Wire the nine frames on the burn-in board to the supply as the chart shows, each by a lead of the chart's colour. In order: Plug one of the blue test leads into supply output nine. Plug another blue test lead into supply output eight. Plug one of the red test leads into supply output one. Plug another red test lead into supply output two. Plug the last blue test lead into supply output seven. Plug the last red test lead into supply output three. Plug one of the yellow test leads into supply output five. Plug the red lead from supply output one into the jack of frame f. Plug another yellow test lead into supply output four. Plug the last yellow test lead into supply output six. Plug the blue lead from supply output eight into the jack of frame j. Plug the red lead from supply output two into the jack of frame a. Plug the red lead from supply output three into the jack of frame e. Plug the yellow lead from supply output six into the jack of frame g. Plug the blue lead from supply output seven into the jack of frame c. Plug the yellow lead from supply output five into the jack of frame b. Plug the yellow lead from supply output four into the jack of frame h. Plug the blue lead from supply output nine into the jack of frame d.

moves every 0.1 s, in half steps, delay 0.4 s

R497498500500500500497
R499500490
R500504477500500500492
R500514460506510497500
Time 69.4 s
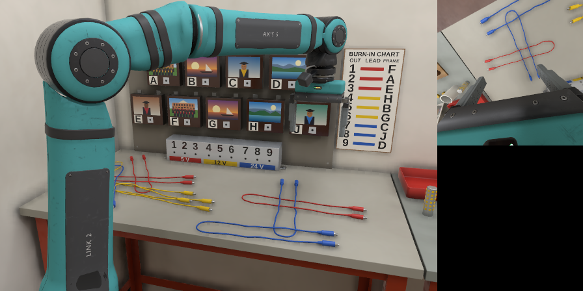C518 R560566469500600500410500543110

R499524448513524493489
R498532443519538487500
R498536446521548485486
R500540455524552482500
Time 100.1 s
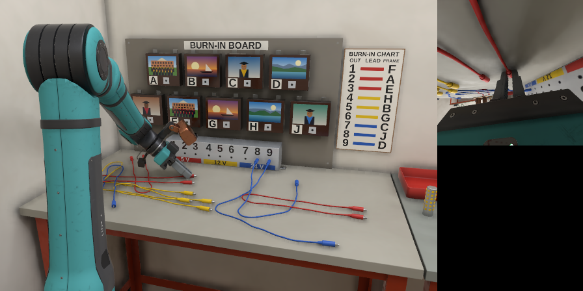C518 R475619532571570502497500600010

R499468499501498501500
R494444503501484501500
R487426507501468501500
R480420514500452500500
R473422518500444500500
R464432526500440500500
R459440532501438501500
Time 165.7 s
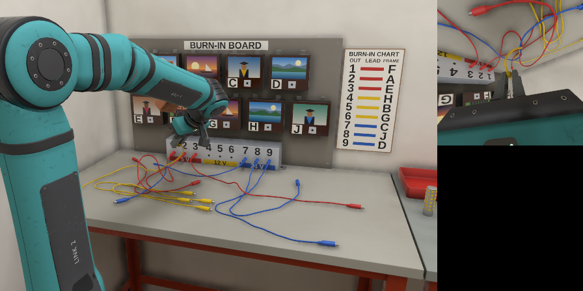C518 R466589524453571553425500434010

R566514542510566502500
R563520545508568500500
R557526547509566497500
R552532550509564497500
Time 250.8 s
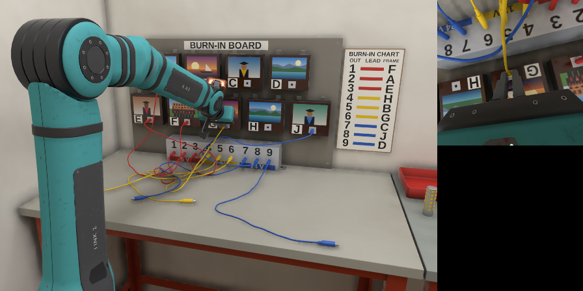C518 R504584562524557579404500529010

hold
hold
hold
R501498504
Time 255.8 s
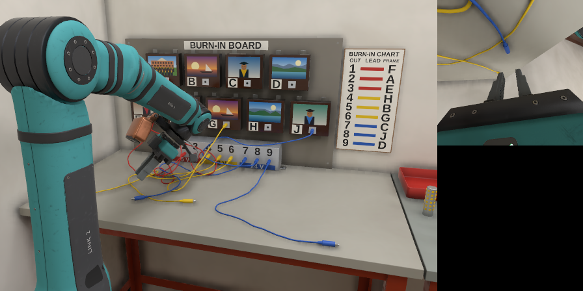C518 R441604492432569476534500406024

hold
R500508497
R500522497500498500500
R500544497
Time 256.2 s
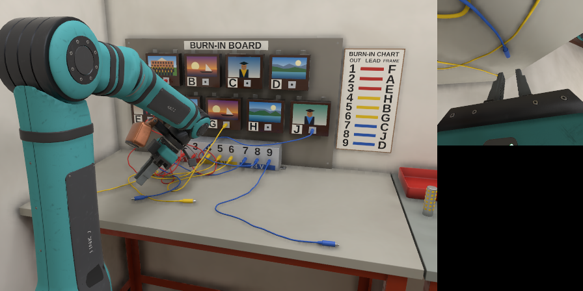C518 R440607492432569475534500406024

R500558497500498503500
R500560497
R501548496
R500532497
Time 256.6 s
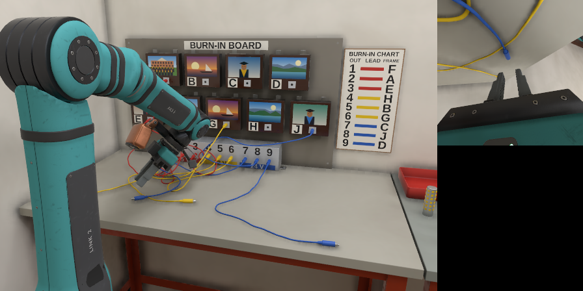C518 R441608492433569475535500406024

R500518497
hold
hold
R499500499500500500476
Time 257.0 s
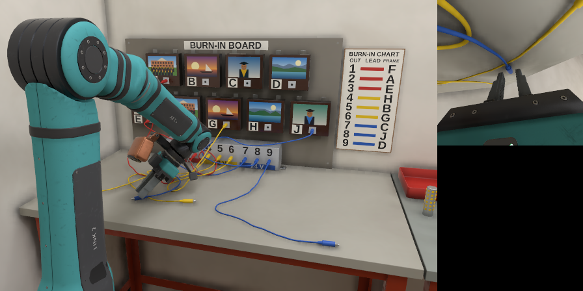C518 R441617492432568474535500406024

hold
hold
hold
hold
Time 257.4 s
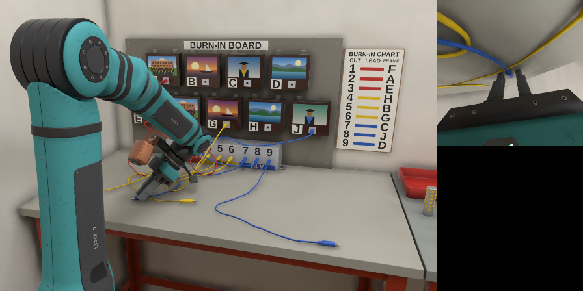C518 R441619492432568474535500406022

hold
R501484499
R503466500
R510430507500508500500
R520402514500518500500
R531386523500536500500
R541380530500550500500
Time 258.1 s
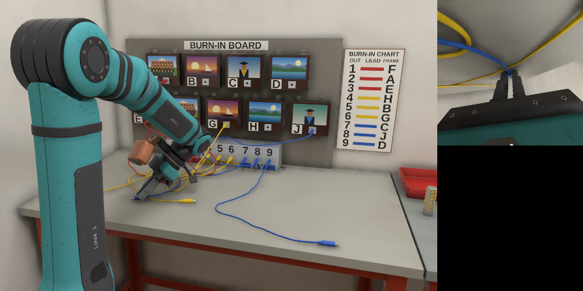C518 R441618492432568474535500406010

R546384536500560500500
R551388537501564501500
R553390540501566501500
R556394540501566501500
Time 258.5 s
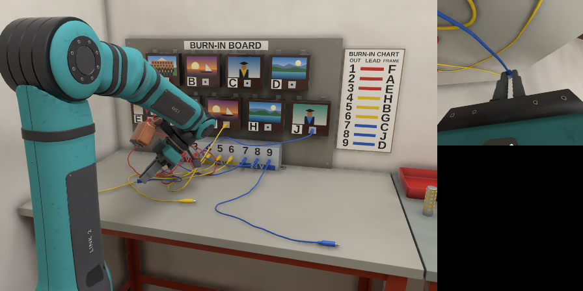C518 R444604494429569482525500403010

R559394543503568500500
R560398542503568500500
R563398542501568499500
R566400542501566499500
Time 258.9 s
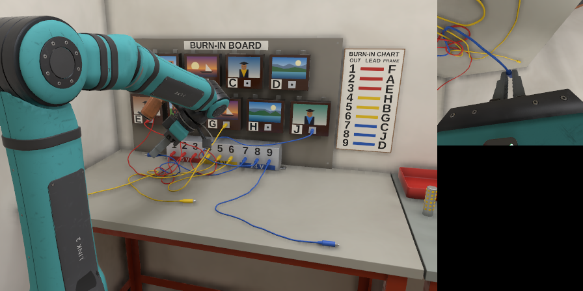C518 R452587501427568507491500400010

R569402545500566500500
R570406546503566500500
R573410549503568500500
R577412550503568500500
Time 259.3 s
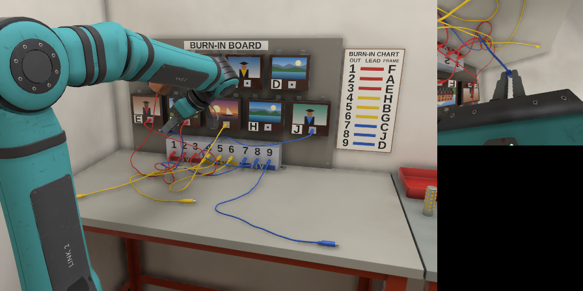C518 R462571507435568532456500410010

R581416552501568499500
R584422555501568499500
R588428559501568499500
R591436562501568499500
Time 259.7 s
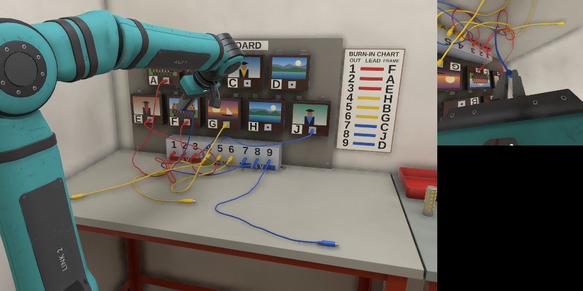C518 R473556515450568553427500432010

R594442565503566497500
R594450567503566497500
R595458572503566497500
R597466576501566499500
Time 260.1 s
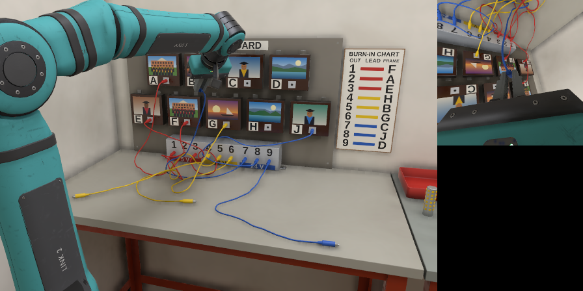C518 R486544523472568568407499463010

R597478582501562499500
R595492586501556499500
R580506581501540496500
R563516570501526496500
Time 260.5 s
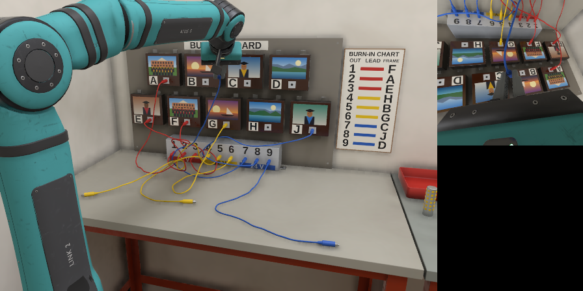C518 R502537534498568573400499497010

R539520551
R522518534
R510512518
R504506510
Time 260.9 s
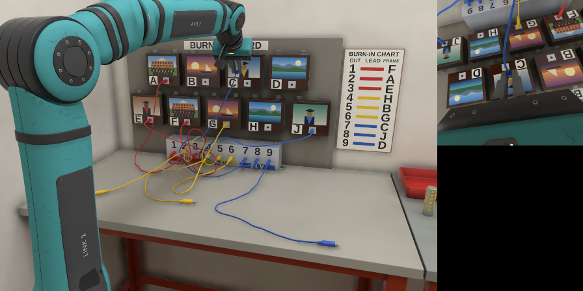C518 R516536547518568571403500526010

hold
hold
hold
hold
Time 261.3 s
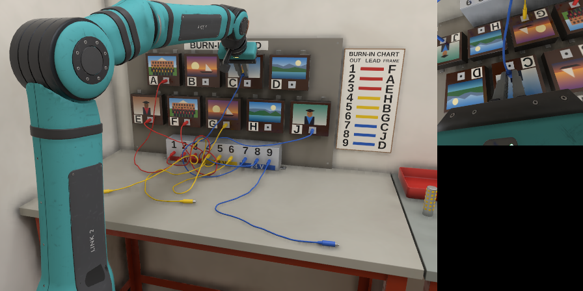C518 R520538552522567571404501529010

hold
hold
hold
hold
